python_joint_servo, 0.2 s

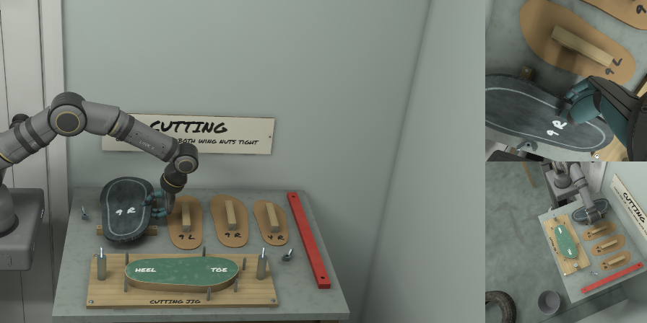R joints -1 46 2 73 8 82 22, 462 71 54, -80 33 -50, 46 -19 -87, 5, tips 12 28 103, 18 45 103, 6 47 104. Torso joints 501. Base. Camera 442 -1552 1095, 15 87 -48, 99 -12 9
arm.servo_j([-0.016, 0.797, 0.028, 1.280, 0.145, 1.434, 0.378])
arm.gripper.move(0.005)
arm.move_thumb(0.012, 0.028, 0.103)
arm.move_index(0.018, 0.045, 0.103)
arm.move_middle(0.006, 0.047, 0.104)
torso.move(0.501)
base.move(0.000, 0.000, 0.000)

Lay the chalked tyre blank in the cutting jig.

arm.servo_j([0.020, 0.917, 0.048, 1.062, 0.191, 1.710, 0.388])
arm.gripper.move(0.000)
arm.move_thumb(0.018, 0.061, 0.085)
arm.move_index(0.016, 0.027, 0.094)
arm.move_middle(0.004, 0.032, 0.097)
